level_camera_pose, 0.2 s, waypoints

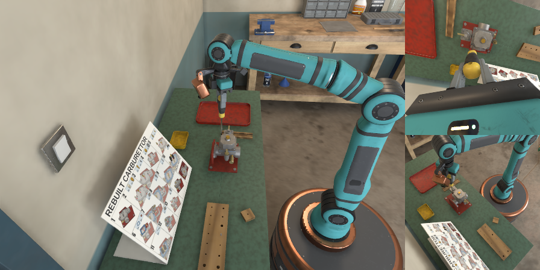R 51 579 847, 0 100 0, 31 0 -95, 31. Camera 871, -3 66 75, 100 4 0
R513645462500600500531500405031

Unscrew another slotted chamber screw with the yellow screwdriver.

R513645462500600500473500404022
